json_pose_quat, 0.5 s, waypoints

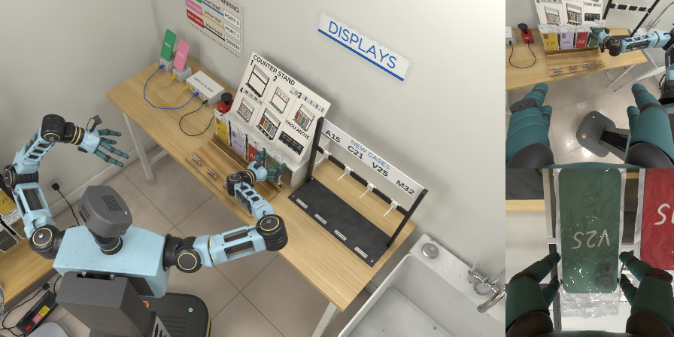R 554 -484 178, 74 -62 -26, 64 77 0, 81, tips 19 -48 131, 19 49 131, -19 48 131, -19 -48 131. L 383 53 426, 22 -71 -67, -85 -48 23, 112, tips 19 66 131, 19 -66 131, -19 -66 131, -19 66 131. Base. Camera -443 -476 1587, 56 4 -83, 9 -100 1
{"right": {"position": [0.554, -0.484, 0.178], "rotation": [0.570, 0.272, 0.747, -0.209], "gripper": 0.081, "thumb": [0.019, -0.048, 0.131], "index": [0.019, 0.049, 0.131], "middle": [-0.019, 0.048, 0.131], "ring": [-0.019, -0.048, 0.131]}, "left": {"position": [0.383, 0.053, 0.426], "rotation": [0.288, 0.811, -0.422, 0.284], "gripper": 0.112, "thumb": [0.019, 0.066, 0.131], "index": [0.019, -0.066, 0.131], "middle": [-0.019, -0.066, 0.131], "ring": [-0.019, 0.066, 0.131]}, "base": [0.000, 0.000, 0.000]}

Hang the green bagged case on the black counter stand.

{"right": {"position": [0.484, -0.499, 0.209], "rotation": [0.571, 0.272, 0.746, -0.209], "gripper": 0.066, "thumb": [0.019, -0.035, 0.131], "index": [0.019, 0.031, 0.131], "middle": [-0.019, 0.029, 0.131], "ring": [-0.019, -0.032, 0.132]}, "left": {"rotation": [0.288, 0.811, -0.423, 0.284]}}
